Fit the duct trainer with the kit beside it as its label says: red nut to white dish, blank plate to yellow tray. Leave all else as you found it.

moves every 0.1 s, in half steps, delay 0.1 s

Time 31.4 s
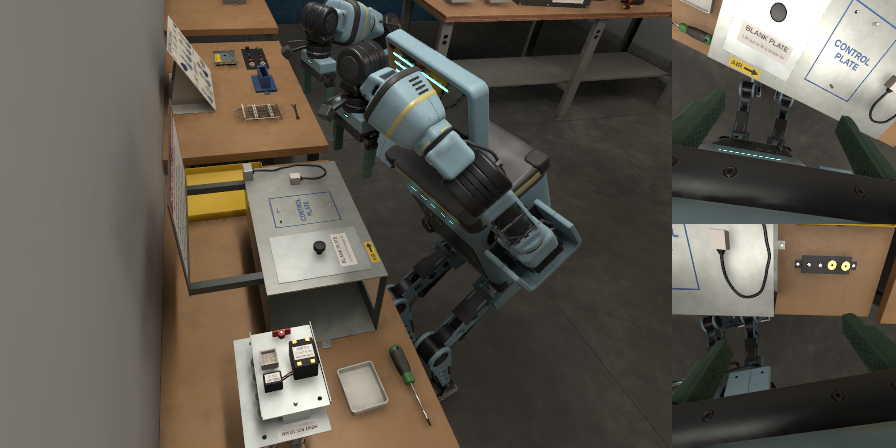C541 R496639540499600500450500587110e543609596 L516632457499600500451500587110e571614415

hold
R500496500 L500496500
R502486501e493494506 L502484501e501486503
R502472501e487484509 L504470502e505472504
R502460501e489472508 L502460501e507460508
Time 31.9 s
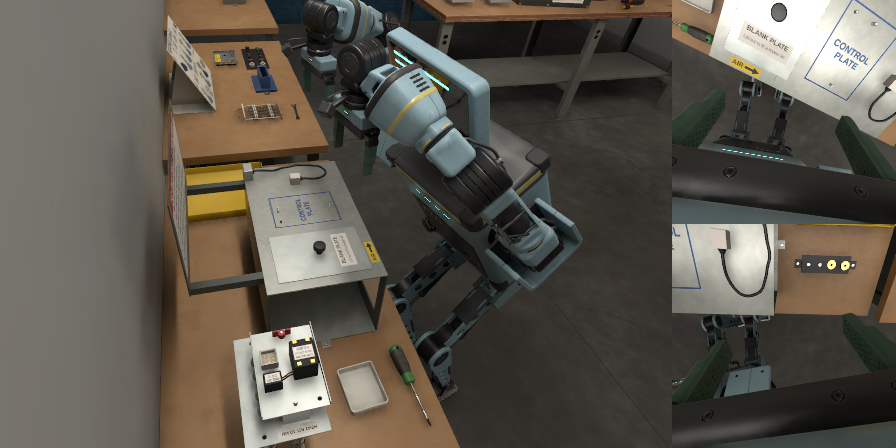C541 R496635541499600500450500587110e542607597 L517628457499600500451500587110e571611416

R502450501499500502500e492466503 L500452500499500502500e507456514
R500448500e496462500 L500448500e508454517
R500454500e496462498 L501454503e507458514
R500460500e498462499 L500458500e507460510
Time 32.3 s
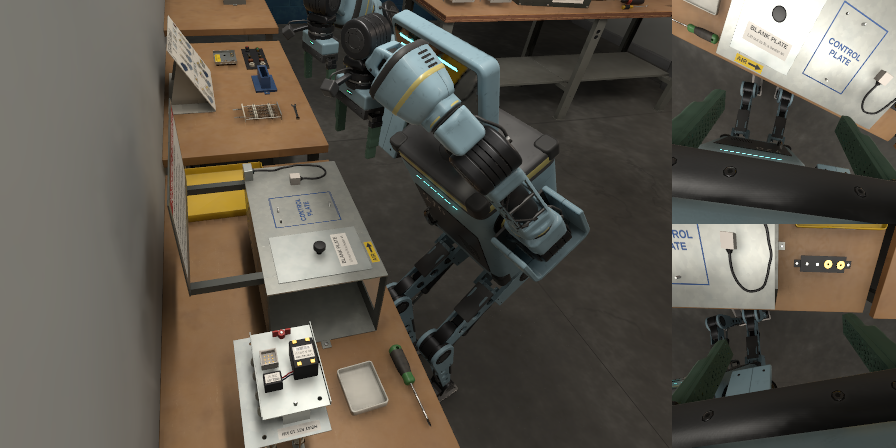C541 R496624541498600500450499587110e541599597 L517617457498600500451500587110e573601419

R500464500e499464502 L500464500e504462506
R500462500e499462502 L500462500e504462506
R500458500e498460499 L500458500e507458510
R500458500e500460500 L500458500e507458510
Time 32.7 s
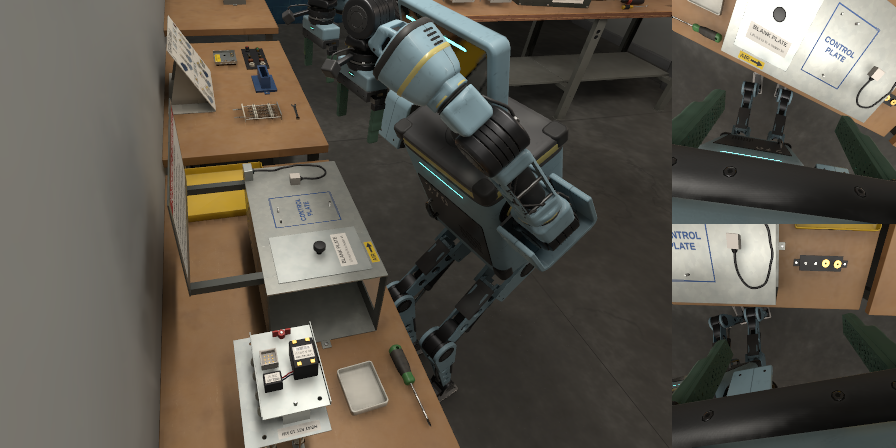C541 R496615541498600500450500587110e541590597 L517608457498600500451500587110e574592421

R500462500e499462502 L500462500e504462506
R500460500e499460502 L500462500e504460506
R500460500e499458502 L500460500e505458509
R498464499e499458502 L498464499e502462505
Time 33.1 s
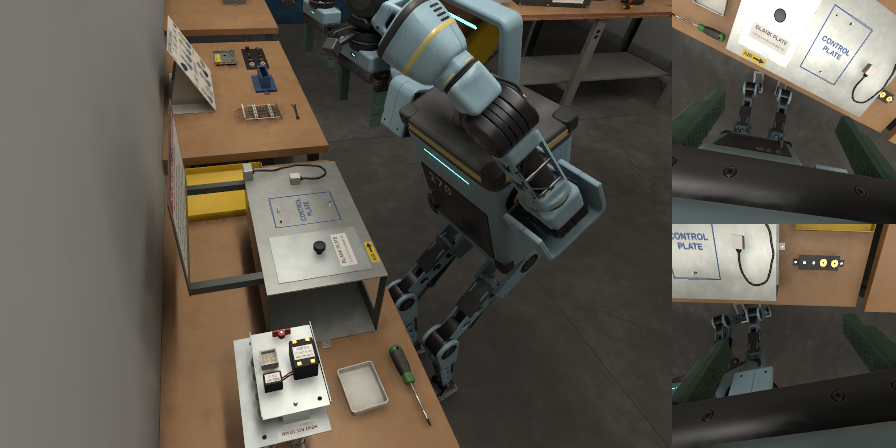C541 R496607541498600500450499587110e540582597 L517599457498600500451500587110e575583423

R498474499e496462503 L496476498e501466498
R496490498501500498500e494476504 L495490497501500498500e500478496
R496500498e493492501
hold
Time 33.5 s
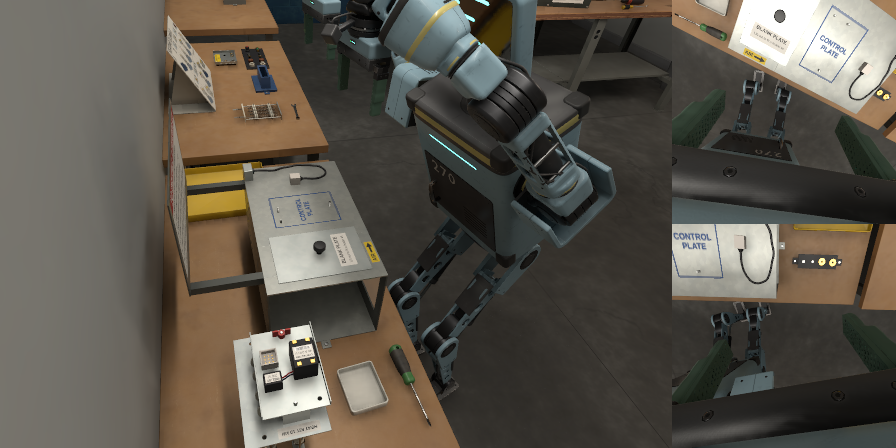C541 R496604540499600500450499587110e539576598 L516596457499600500451500587110e575579422

R500498500
hold
hold
B503500495
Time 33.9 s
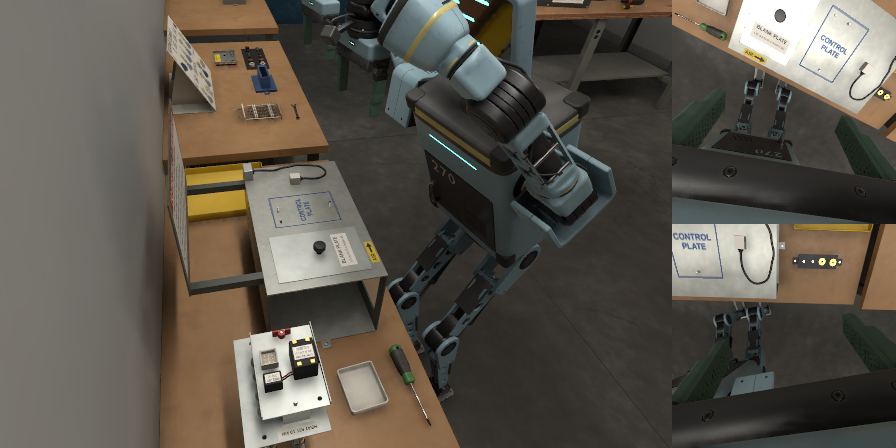C541 R496603540499600500450500587110e539576597 L516596457499600500451500587110e575579423

B512501482
B524502464
B535502449
L492504494 B540502442
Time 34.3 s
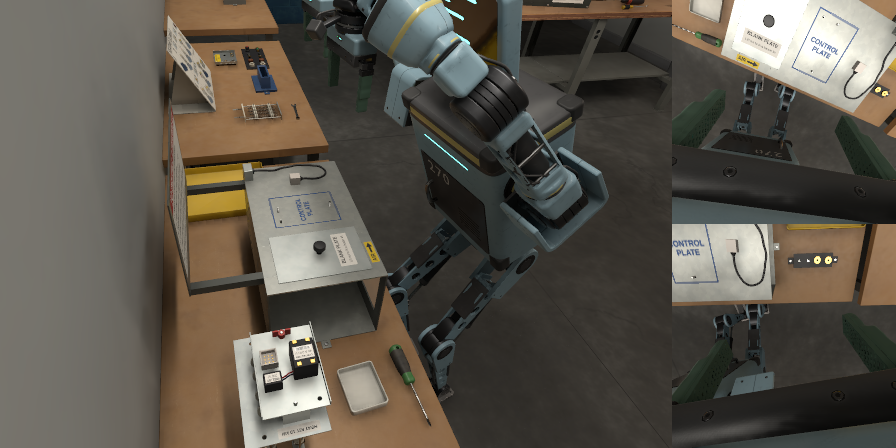C541 R493603547499600500459499591110e541576599 L505596462499600500460500592110e560579422

B539502443
B533501451
B522501466
B509501485
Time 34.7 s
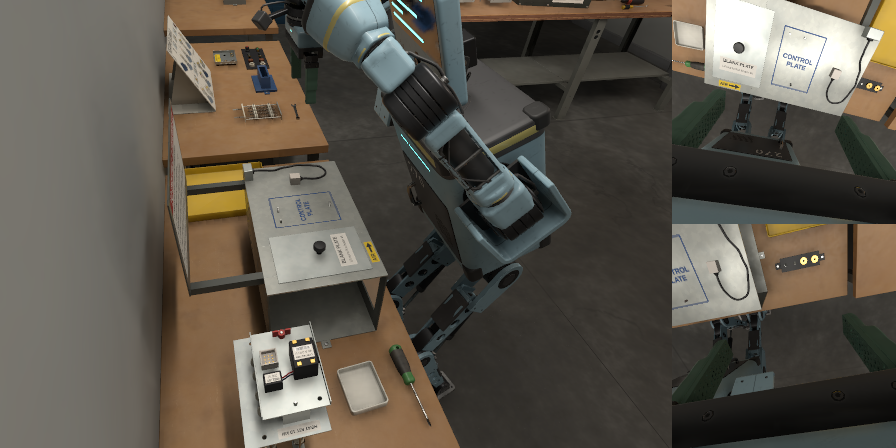C541 R487604557499600500473500596110e544576601 L486597470500600500474500597110e536579423

hold
hold
hold
hold
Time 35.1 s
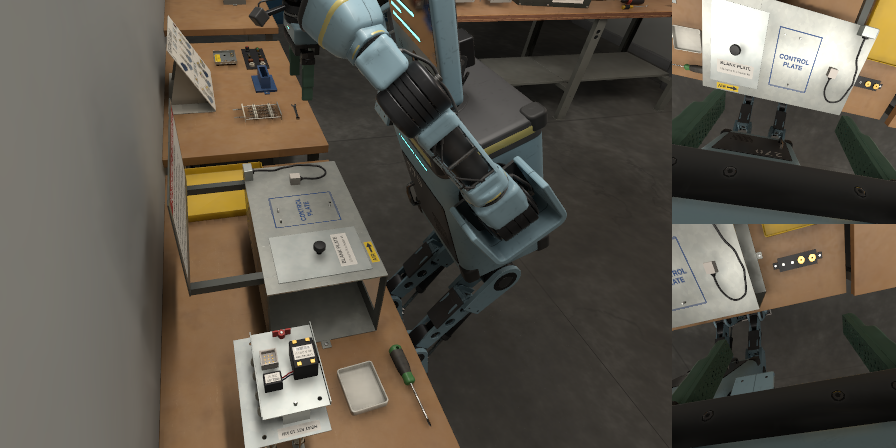C541 R488603557499600500473499596110e544576601 L488596471499600500474500597110e536579423

hold
hold
hold
hold
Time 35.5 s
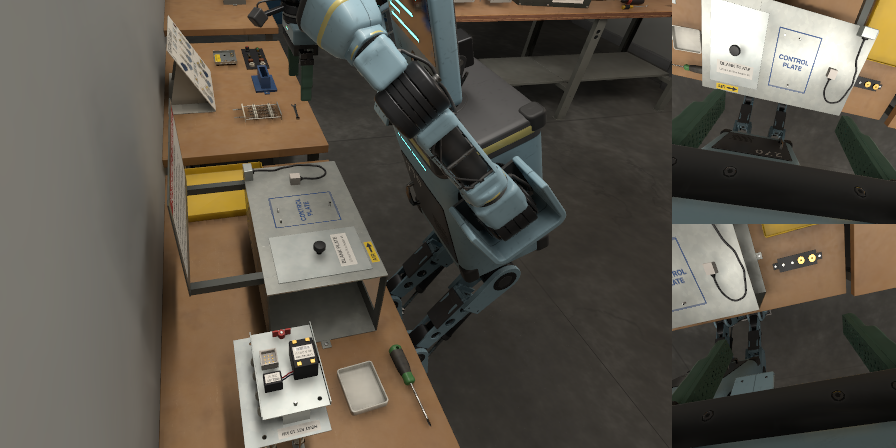C541 R488603557499600500473500596110e544576601 L487596470499600500474500597110e536579423

hold
hold
hold
R502500505500502500500
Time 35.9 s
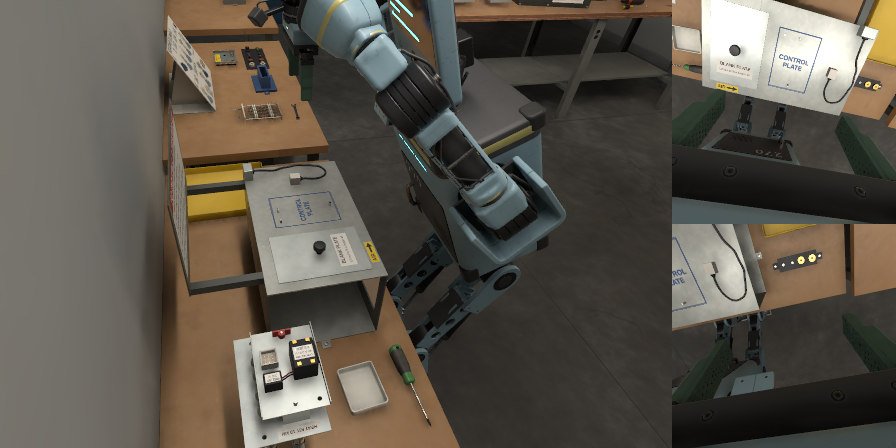C541 R488603557499600500473500596110e544576601 L487596470499600500474500597110e536579423

R503502512497504501500
R502502519497506501500
R502504523496508500500e513510515
R504506529495510502500e518514519
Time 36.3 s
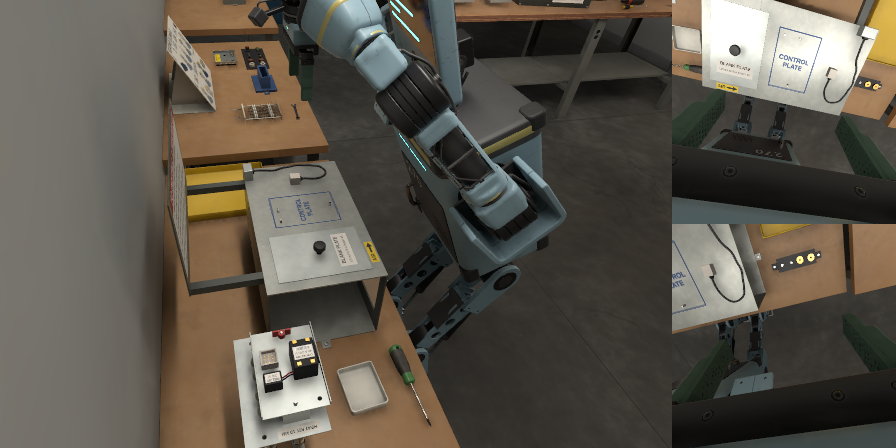C541 R488604560499600499477501597110e545578603 L487596471499600500474500597110e536579423

R506508534495510502500e519518525
R509510537493512501500e520522527
R507514541491514500500e521528530
R508518544491514500500e521534532
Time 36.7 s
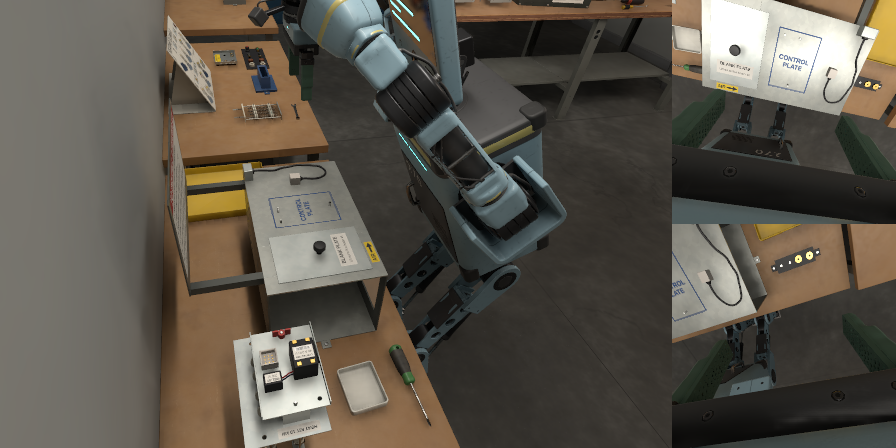C541 R490606569497600492487507599110e550583610 L487596470499600500474500597110e536579423

R508522544489514499500e521538532
R509526542487514499500e520542533
R510530540487512499500e515546534
R507534536488512497500e513550533
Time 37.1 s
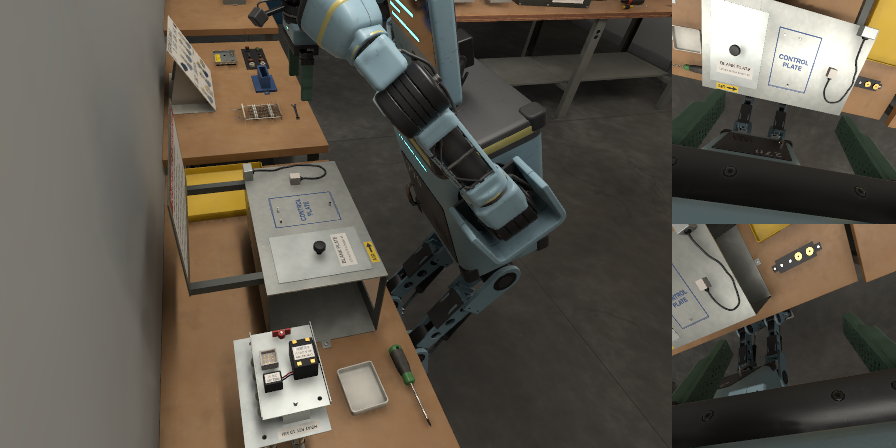C541 R491611577497599485496515599110e554590616 L487596470499600500474500597110e536579423

R505540531486512496500e509556533
R504544524485510495500
R502548519485508495500
R499550511487506494500e494562523
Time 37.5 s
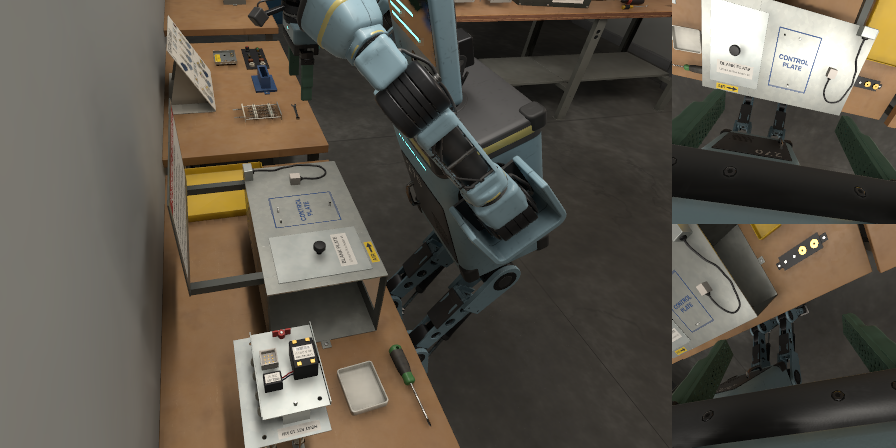C541 R493622584498596473505528596110e556606625 L487596471499600500474500597110e536579423

R497548501487504494500e488562521
R493548492487500494500e479562517
R490548484489498495500e470560512
R489546475490496493500e464556507
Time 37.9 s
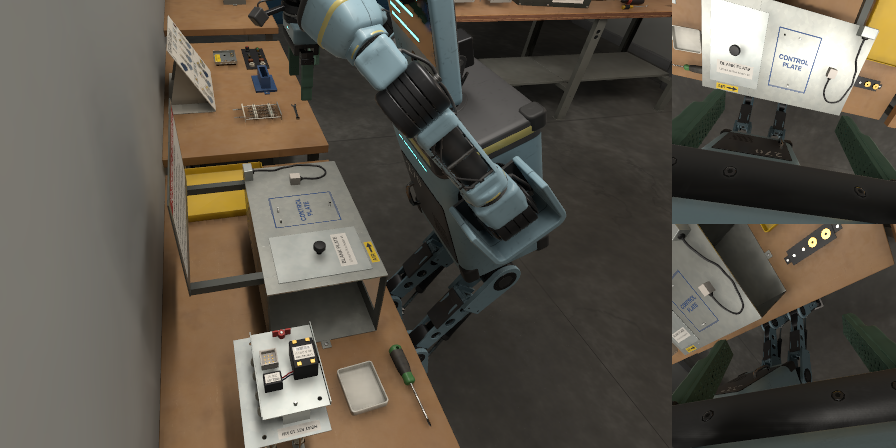C541 R491633582502593463507536593110e552620628 L487596471499600500474500597110e536579423

R487540467492494494500e459552503
R486538458495492496500e454548499
R486532454497490496500e447544495
R488526450499488497500e445534490
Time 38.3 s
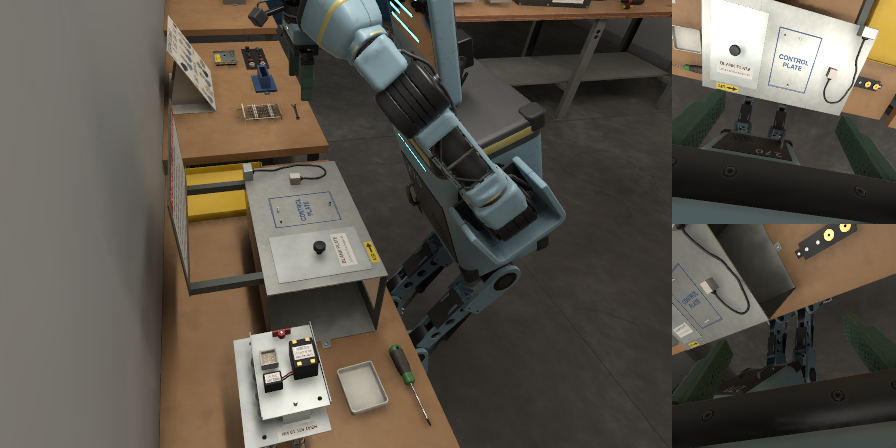C541 R488641574507591460503540591110e542630628 L487596471499600500474500597110e536579423

R489522448501486498500
R490518447505486498500
R490512445506486501500e444508478 Le498500499
R492508446508488502500e448500478
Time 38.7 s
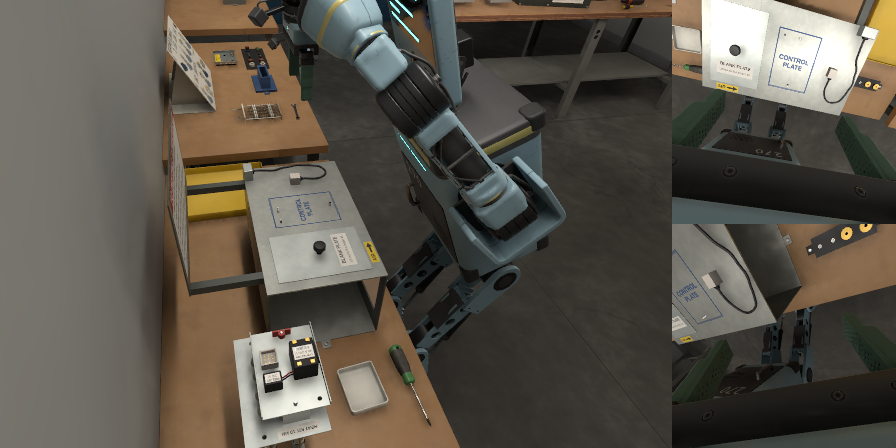C541 R486645563512592463494538593110e530634625 L487596470499600500474500597110e536579423

R495506445510488502500e449490476 Le499502497
R495506449512486503500e451488477
R498500457513488506500e456482475
R499498460515490507500e461476475 Le503496499
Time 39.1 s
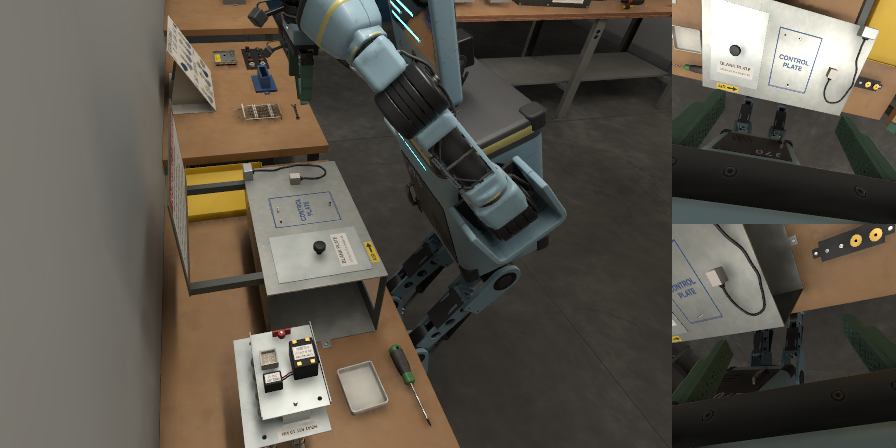C541 R485645552513595473485529595110e519632619 L487596470499600500474500597110e536579423

R500498462515492507500e468474474
R502496468515492507500e470472475 Le502498501
R501494474514492509500e477472478
R501496478514494509500e480470477
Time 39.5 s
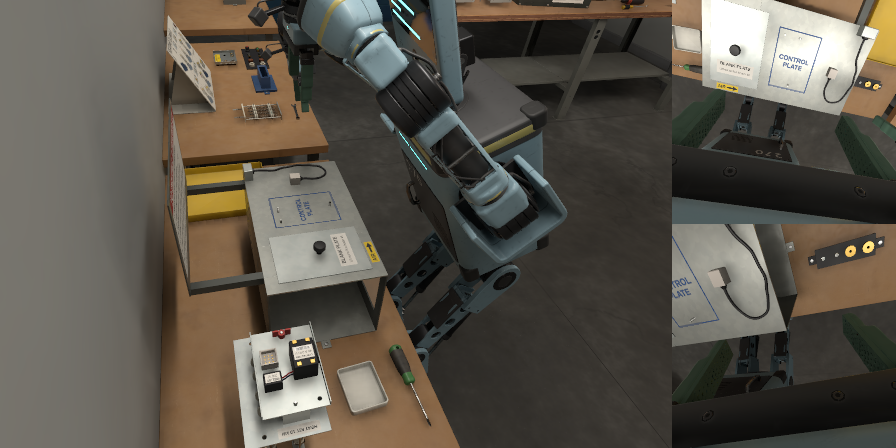C541 R485645544508598485477517596110e512626614 L487596470499600500474500597110e536578423

R500496480513496506500e484470482
R501494483513496506500e484474482
R501496487510498507500e490476484
R501496489510498507500e492478488
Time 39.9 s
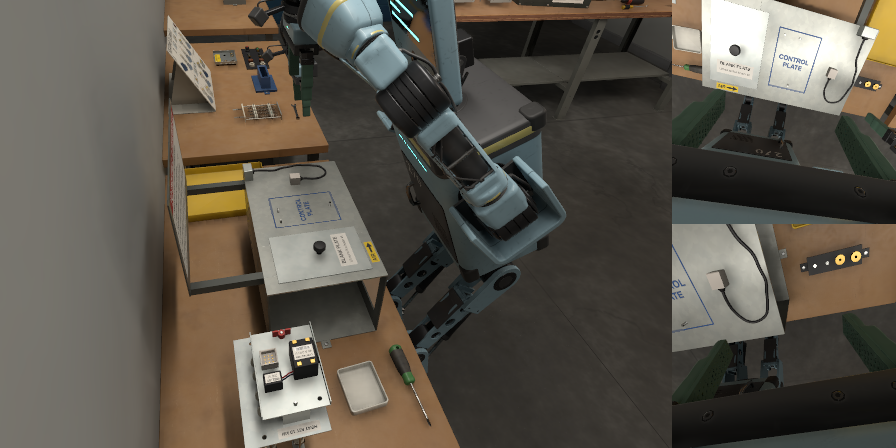C541 R485644541504600494474506596110e509620610 L487596470499600500474500597110e536579423

R502496492508498506500e492482488
R501498494507498503500e495484491
hold
R501500498502500501500
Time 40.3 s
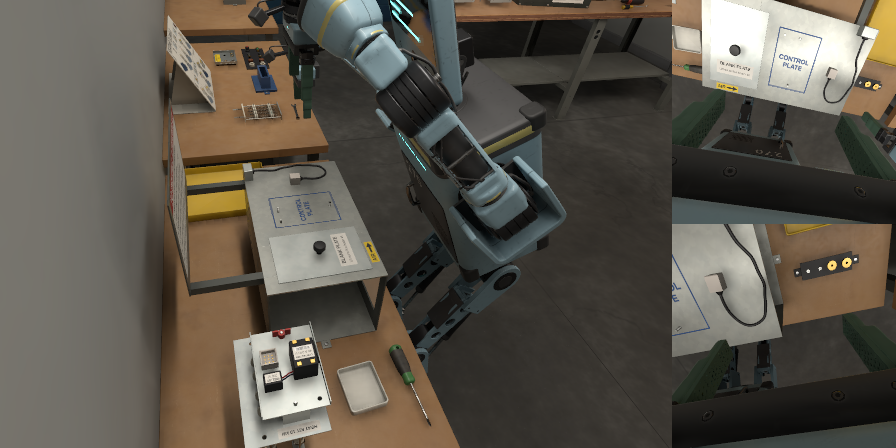C541 R485643539501600500473501596110e508616608 L487596470499600500474500597110e536579423

R500500500
hold
hold
L499514482500500500496
L499532460500500500489
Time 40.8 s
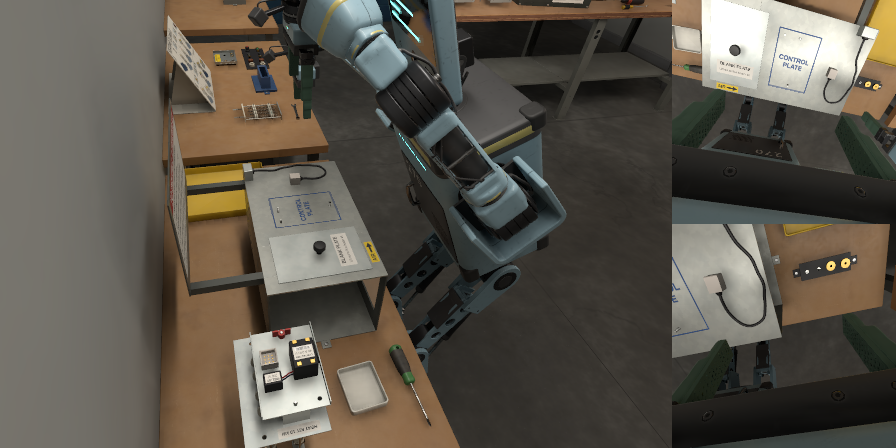C541 R485643539500600500473500596110e508616607 L487596470499600500474500597110e536579421

L496550432
L498564413500500500492
L498572404
L498572404501500498492e513536400
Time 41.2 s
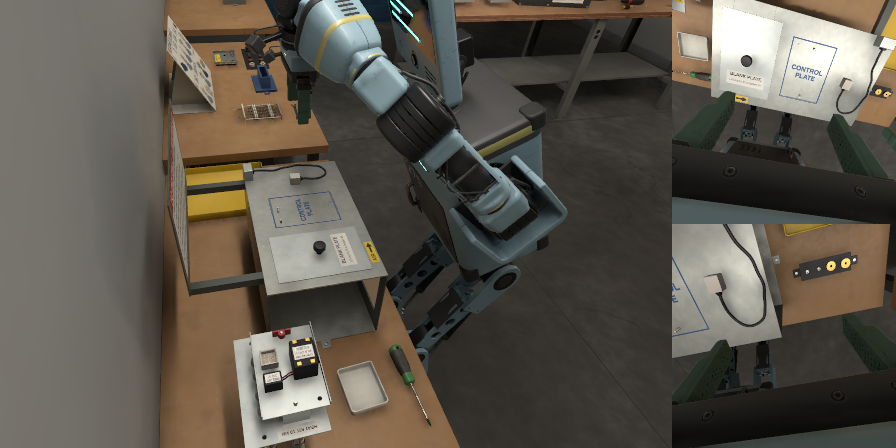C541 R485643539500600500473500596110e508616608 L487608455499600500474500597091e536585400

L498574404e518538409
L498574404500502500493e522540415
L498574404
L498572404500500500492
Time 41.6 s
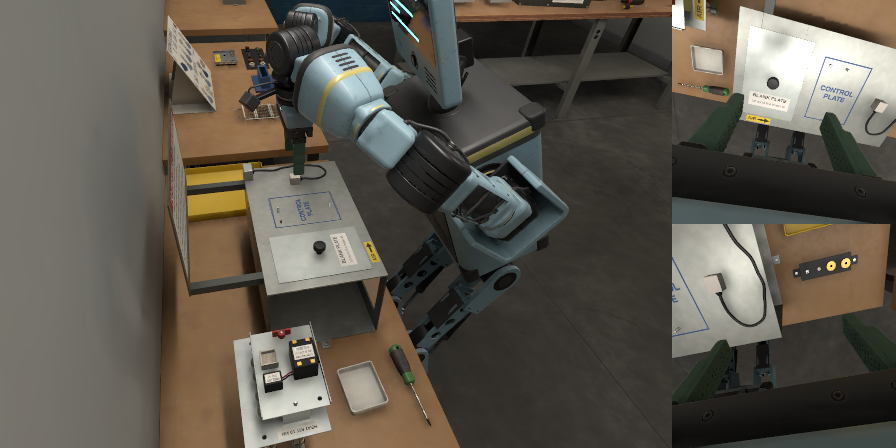C541 R485643539500600500473500596110e508616607 L486623436499600500475500597076e540591385

L496574403
R500500500 L496572403498500499492e530544439
L498572404e535542444
L498574404501502498492e535544448
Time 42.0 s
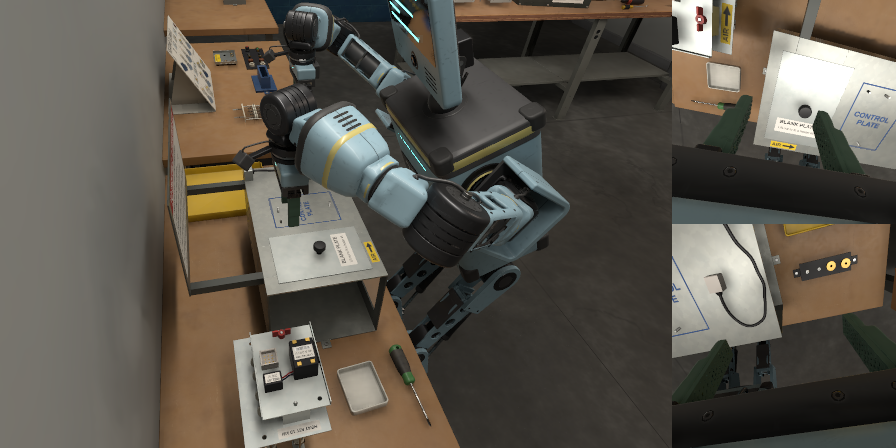C541 R485643539500600500473500596110e508616607 L485641412499600500475500597060e548604366

L499576402
L498572404498500499493
L498570409
L498566415500500500497
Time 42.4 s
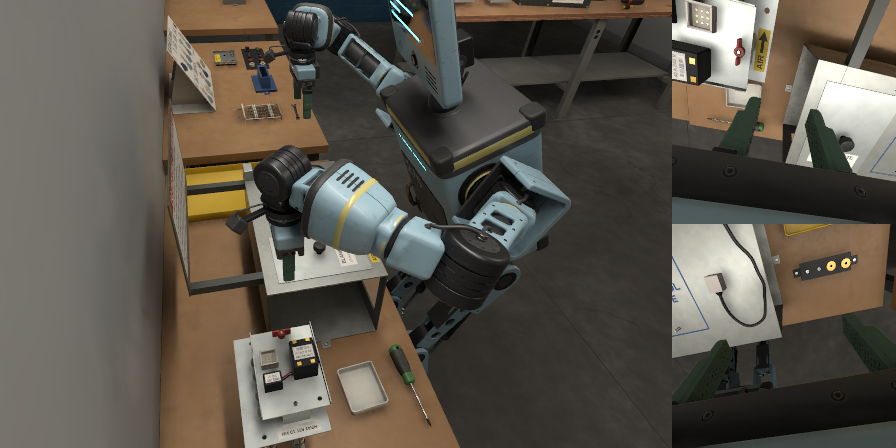C541 R485643539500600500473500596110e508616607 L484657391500600500476500597045e554614357

L498550433
L499532455
L499516479
L501506494
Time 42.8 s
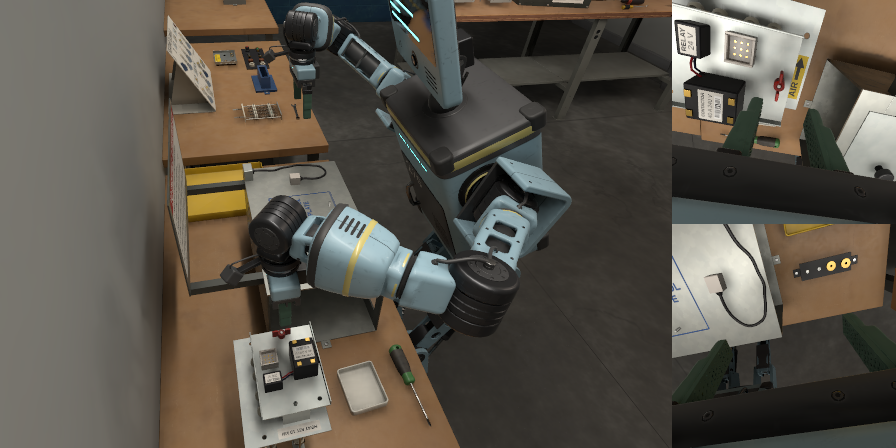C541 R485643539500600500473500596110e508616607 L484666379500600501476499597042e557619354

R500500500
hold
hold
hold
L498516499
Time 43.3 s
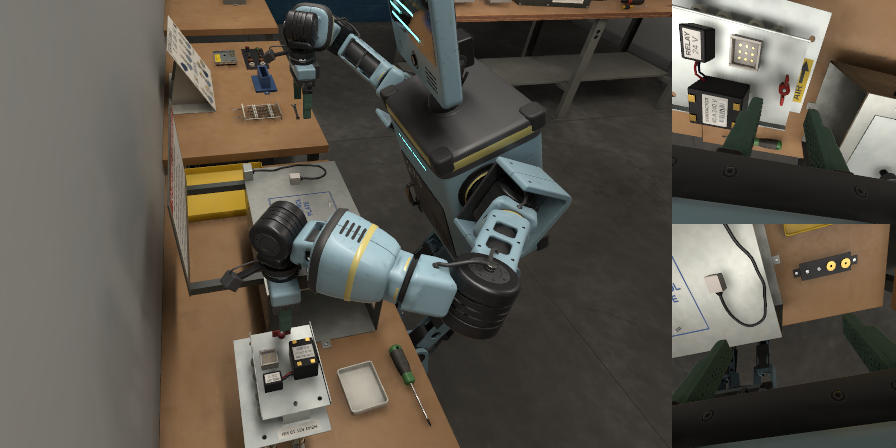C541 R485643539500600500473500596110e508616607 L484667378500600500476500597042e557619354

L496534498499500502500e501506498
L497548496
L499550497
L501544498
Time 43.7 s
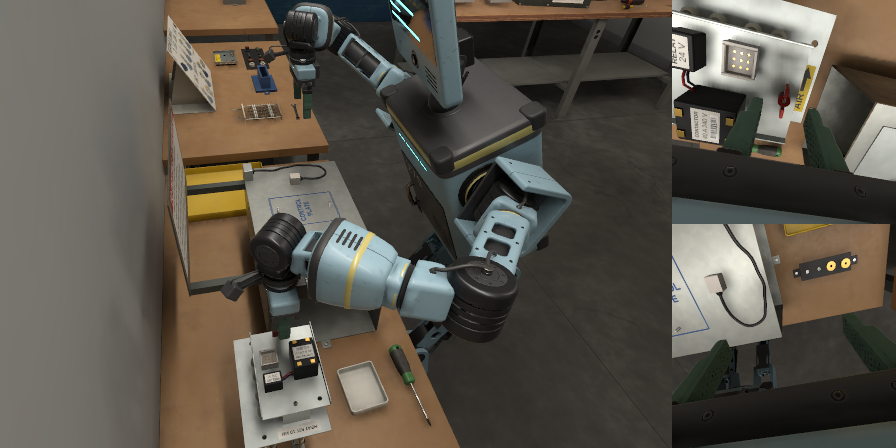C541 R485643539500600500473500596110e508616607 L483676377500600500476500597042e557622353

L500530500
L500516500
hold
hold
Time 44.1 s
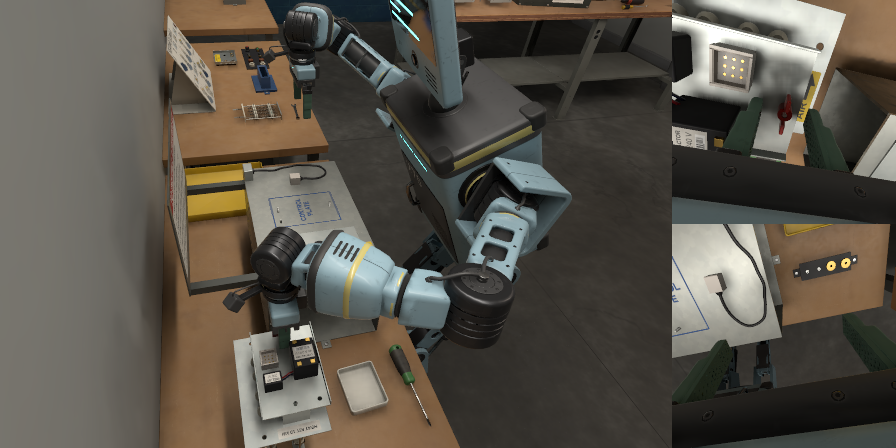C541 R485643539500600500473500596110e508616607 L483680377499600500476500597042e557624353

hold
L500500500500500500460
L500500500500500500460
L500500500500500500460
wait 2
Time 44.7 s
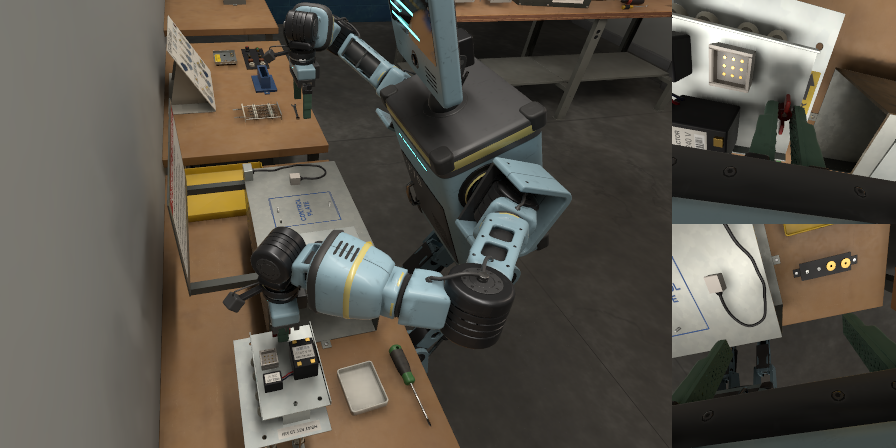C541 R485643539500600500473500596110e508616607 L483680377499600500476500597013e557624353

hold
L501500498500498500500
L501500498500482500500
L501500498500464500500
L498500499500450500500
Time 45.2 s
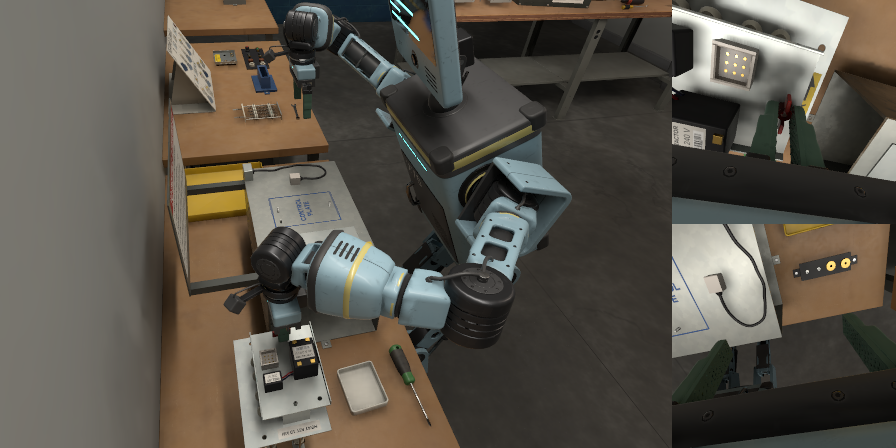C541 R485643539500600500473500596110e508616607 L484680377499600500467500594013e557624353

L499500497500442500500
L501500498500444500500e500490500
L501500498500454500500
L501500498498474499500
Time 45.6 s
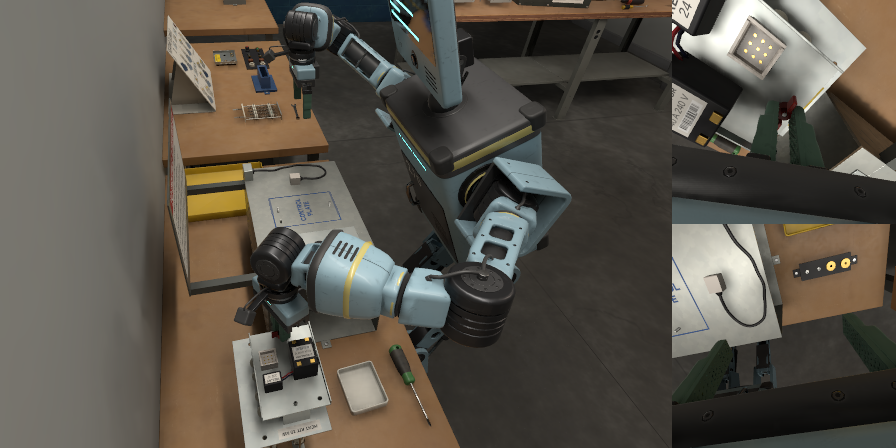C541 R485643539500600500473500596110e508616607 L483680377499600501434499575012e557623353

hold
hold
L504500497500476500500
L504500497498448499500
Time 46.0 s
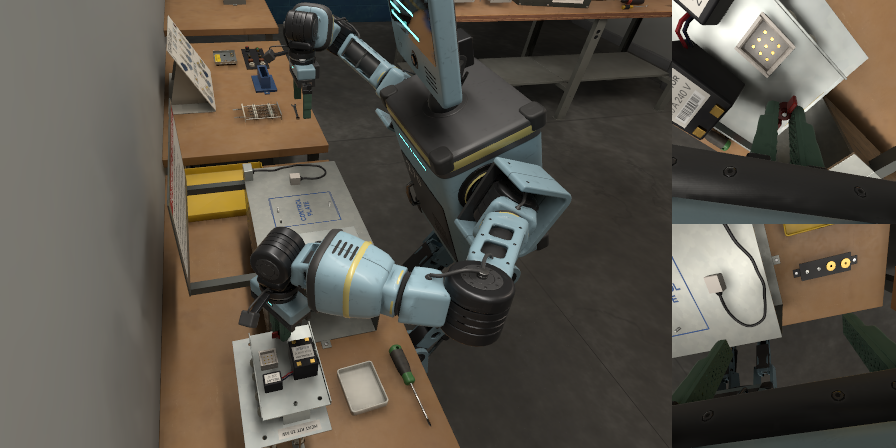C541 R485643539500600500473500596110e508616607 L483680378499600501424499565012e557623353

L502500496498418499500
L501500498498394499500e497494501
L502500496498384499500
Re500500500 L502500496498382499500e501488503
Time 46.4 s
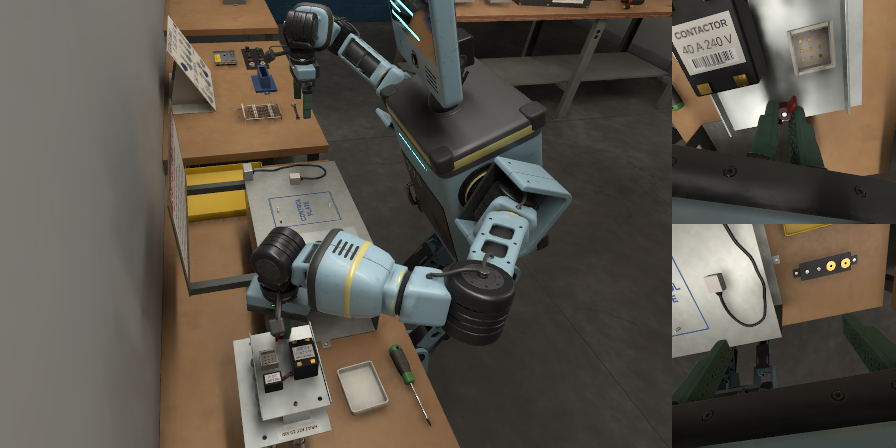C541 R485643539500600500473500596110e508616608 L483680378499600501400499498012e557622353

L502500496498380499500
L502500496498380499500
L502500496499380497500e498490504
L501500498499380497500
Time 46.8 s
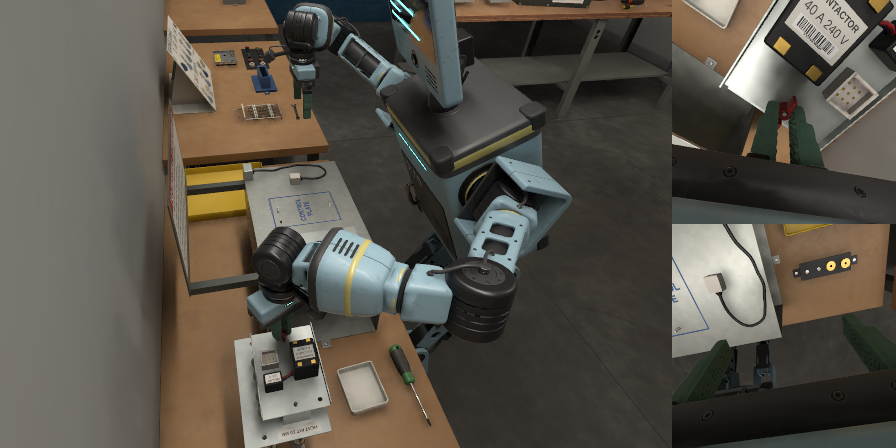C541 R485643539500600500473500596110e508616607 L483680377499600501439500421012e558620354

L501500498498382499500
L501500498498386499500e501490503
L503500499501408498500
L503500499501440498530
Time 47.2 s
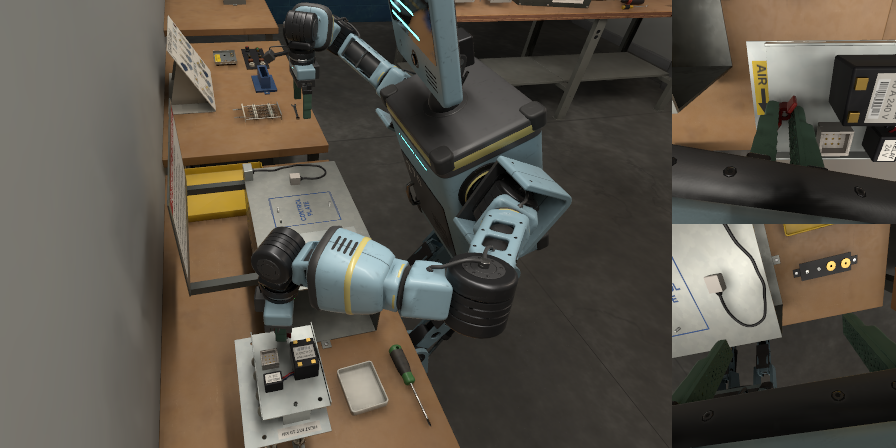C541 R485643539500600500473500596110e508616607 L483680377499600500515500401012e558618354

L502500501500490500500
L500500500500536500500
L500500500501578498500e497502501
L500500500501606498500
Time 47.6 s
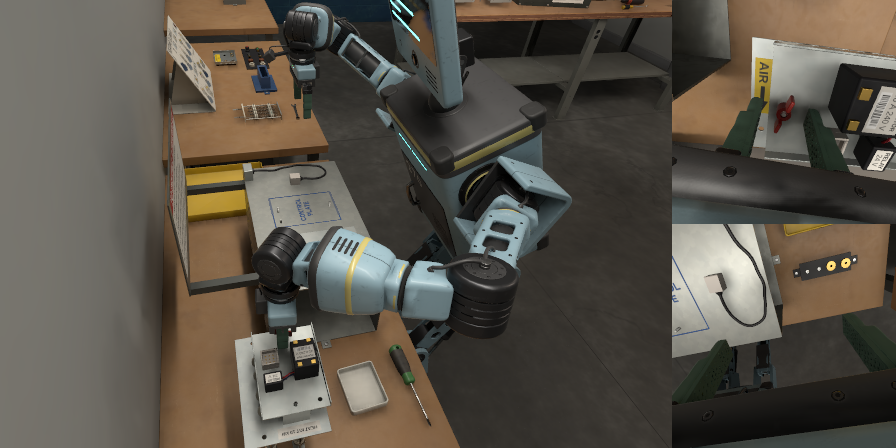C541 R485643539500600500473500596110e508616607 L483680377499600500505500400042e558619354

L499498502500616500500
L500500500500618500500e500502500
L500500500500620500500
L500498500500620500500
